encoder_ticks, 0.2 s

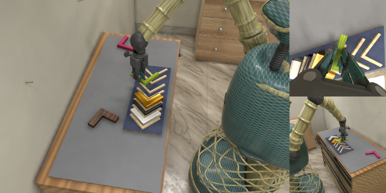R joints 148 8 32 111 -31 -48 74, 656 -17 97, 2 1 -100, -46 -89 -1, 17. Torso joints 414. Base. Camera 334 986 1102, 19 -64 -74, -96 -28 0
3728,2142,2407,3308,1692,1506,2885,17,414,0,0,2048

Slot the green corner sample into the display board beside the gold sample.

3745,2105,2406,3338,1730,1539,2989,0,415,0,0,2048
